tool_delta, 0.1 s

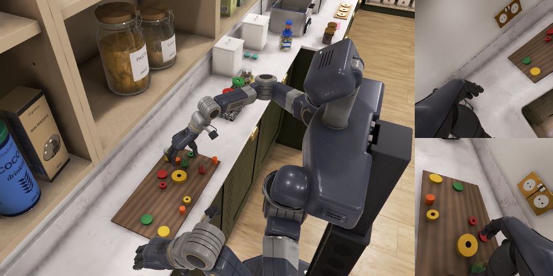R -91 948 897, 1 100 1, -92 1 -40, 71, tips 14 4 125, 23 90 126, 7 90 126, -9 40 66, -21 39 59. L -102 788 386, 0 100 0, 90 0 -44, 96, tips 15 12 123, 21 -106 124, 4 -106 125, -13 -107 122, -28 -104 102. Base. Camera 1047, 0 68 73, 100 0 0

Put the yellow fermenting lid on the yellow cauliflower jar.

R511527519499500489501t500500500i500500500m500500500r500500500l500500500 L500500500500500500500 B500500500
